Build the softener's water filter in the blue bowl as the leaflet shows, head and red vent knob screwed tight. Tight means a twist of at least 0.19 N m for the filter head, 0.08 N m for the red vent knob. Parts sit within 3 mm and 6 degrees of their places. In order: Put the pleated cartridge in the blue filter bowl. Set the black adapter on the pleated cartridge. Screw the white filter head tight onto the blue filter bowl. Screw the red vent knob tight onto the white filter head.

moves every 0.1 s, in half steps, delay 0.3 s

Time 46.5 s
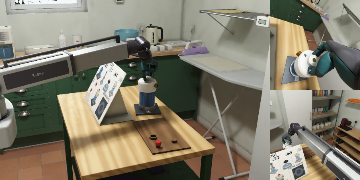C519 R519618635501600499531501595045t515517622i524576623m507578623r491530572l482531564e493570595

Rt499500499i499497499m500498500
R502500499t499506498i499494499r500500498l500500499
Rt499510498i499491499m500496499r500499496l501499497
Rl502499496
Rt499510498r500499496l502499496
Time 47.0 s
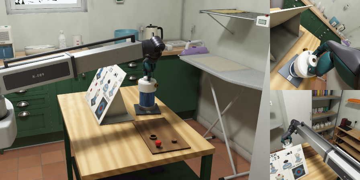C519 R519617635500600500476500597038t516519622i524572623m507573623r492531579l482532570e508570596

R502500499500526500500t499512498i499491499m500496499r500499496l502500496
R502500499500572500500t499514497m500495498r500499496l501499496
R501500497500608500500i499491498r500499496l501499496
R503500497500620500500t501514497r500499496l501500496
R503500497499620498500r500499496
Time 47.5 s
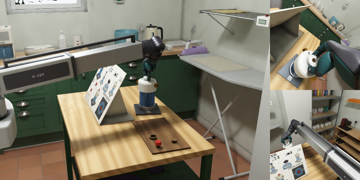C519 R519617635500600500482500598036t516520622i524571623m507572623r492530574l484531565e507570596

R502500499499622498500t503513497r500499496l500500498
R501500497499622498500m499494499r500499496l500500498
R501500497497620499500
R501500497497622499500t503513497r500500497l500501499
R503500497497622499500
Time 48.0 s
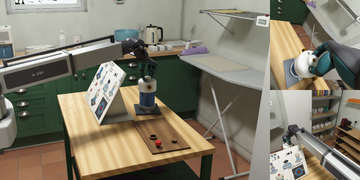C519 R519618635499600500576501565035t514521622i525571623m507572622r492529569l484530559e481570599

R503500497498622501500
R501502497496622502500r500501497
R501500497496598502500t501507499i499495499m500498499r500500499
R502500499496554502500t500501500i500501500m500501500r500500501
R501500497496508502500t500499500
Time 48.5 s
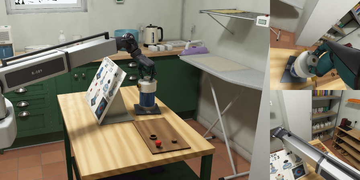C519 R520618635500600502593501462035t516520622i525571623m506571623r492528566l483531557e475570623

R501500497498470501500i500501500m500501500
R501500497500434500500i500501500m500501500
R501500497500402500500t500499500i500501500m500502500
R501500497500382500500t500498500i500503500m500503500
R500498500500378500500
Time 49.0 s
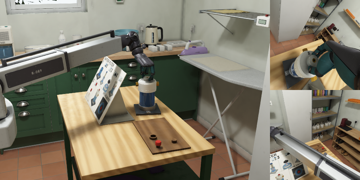C519 R520618635500600500574500433039t516518622i525572623m506573623r492528566l483531557e479570633

R502498499502376499500t500499500
R501498497502376499500t499501500i500502500m500501500r499501504l499501504
R503498497504376498500i499502500r499501506l499500506
R504496498504376500500r500501504l499501510
R504496498503374501500r500501503l500500506
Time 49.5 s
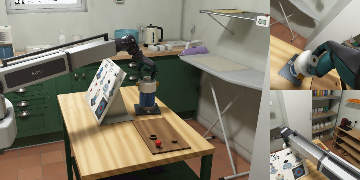C519 R519618635499600499597501525044t516517622i525575623m506576623r492528566l483531557e475571609

R502498499503376501500r500501503
R502498499503388501500t500504500i500496500m500497500r499502505l500501505
R502498499503412503500t500505500i500495500m500495500l500501505
R502498499503442503500t500501500i500495500r500501503
Rt500499500i500495500m500496500
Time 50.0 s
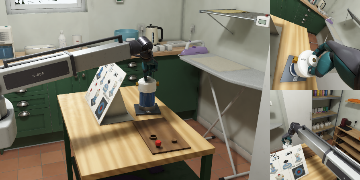C519 R519618635501600498520501598044t515518622i524577623m506577623r492530574l482531566e496570595

R502500499501492502500t500504499i500498500m500499500r500499499
Rt501510498i499496499m500497499r500499496l501500498
Rt501515497i499494499m500495498l502499496
R499500498500526500500i499493499r500499496
R499500498498574501500i499492499m500494498r500499496l502499496
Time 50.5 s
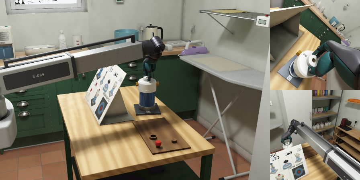C519 R520618636500600500476500597038t515519622i524572623m506572623r491532578l482532570e508570596

R499500498500608500500t501513497r500499496l501499496
R499500498500620500500t503513497r500499496l501499496
R501500497500622500500r500499496l501500496
R500500500499622498500m500493498r500499496l501500497
R500500500499622498500r500499496l501500497
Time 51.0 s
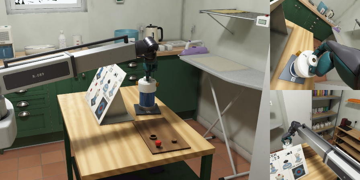C519 R520618635500600499519501598035t514521622i524571623m506571622r492530573l483530564e497570594

R500500500499624498500r500499496
R500500500499622498500
R500500500497622499500m500494499r500500496l500501499
R500500500497622499500
R502500499496624500500
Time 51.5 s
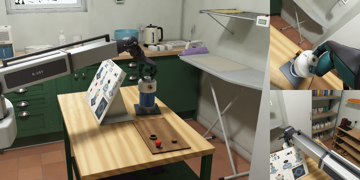C519 R520618635498600501596501527035t514522622i524572623m506571622r492528568l484530559e475571607

R502500499496600502500t502507499i500496499m500497499r500500499
R503500501498556501500t499500500i500501500m500500499r500500501l500499501
R502500499498508501500m500501500
R502500499498470501500t501499500i500501500
R504500498500434500500i500501500m500501500
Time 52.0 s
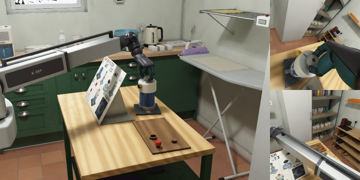C519 R519618635500600501572500431035t514521622i524572623m506571623r492528565l483531557e479570633

R504500498500402500500t501499500i500501500m500501500
R502498499500382500500t500497500i500502500m500502500
R499498498502378499500m500502500
R501498497504378498500
R503498497504376498500i500502500r500500503l500500502
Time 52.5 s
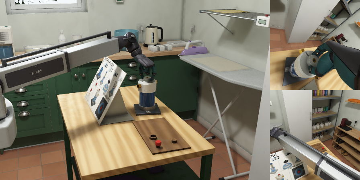C519 R520618635500600500592500461040t515519622i524574623m506574623r492528566l483530558e475571625

R504498498502378499500t500501500l500501504
R504498498503378501500i500501500m501501500r499501505l500501504
R502498499503376501500r499502506l500502508
R502498499503376503500l500501506
R502498499503388503500t500504500i500496500m500497500r500502506l499502508
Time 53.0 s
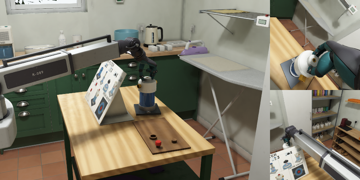C519 R519618635500600498576501565044t515517622i524577623m506576623r492528569l483530559e480571600

R502498499503412503500t500501500i500495500m500496500
R502498499503444503500i500495500m500496500
R502498499502474504500t500499500i500495500m500496500
Rt500503500i500499500m500499500
Rt501509498i499496499m500498499r500499497l501499499
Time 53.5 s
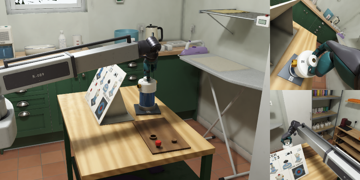C519 R520618636501600500487500599040t515519622i524574623m506574623r491531578l482532569e505570596

Rt501514497i499494499m500495498r500499496l502499496
R499500498500526500500t501513497i499493499m500494498r500499496
R499500498500574500500t501513497i499491499m500493498r500499496l502499496
R499500498500608500500i499492499r500499496l501499496
R501500497500620500500r500499496l501499496
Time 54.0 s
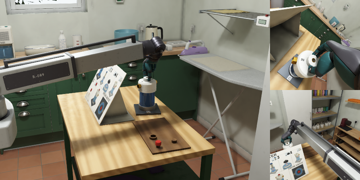C519 R520618636500600500476500597036t515521622i524572623m506572622r492531577l482532569e508571596

R501500497500622500500t504513498r500499496l501499496
R499500498499622498500r500499496l501500496
R499500498499622498500r500499496
R499500498499622498500t504513497r500499496l500500498
R499500498497622499500r500500496l500500498
